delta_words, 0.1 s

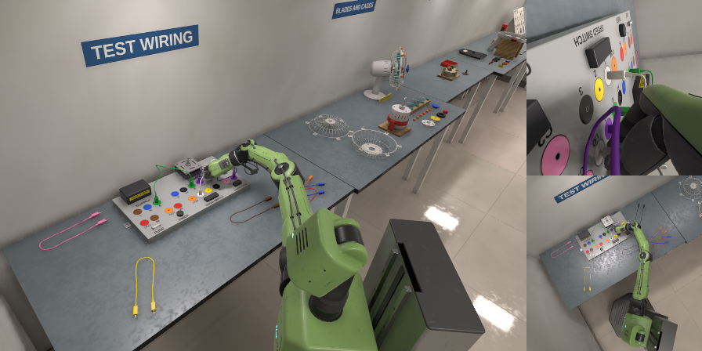R -151 907 1165, -54 70 47, -68 -4 -73, 0, tips 12 37 123, 16 57 126, 7 46 62, -10 43 56. Base. Camera 957, 5 61 79, 100 -9 0

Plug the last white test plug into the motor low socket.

R right 3 down 4 tipaway 0 open 1t506525490i505472487m500500500r500500500 B500500500
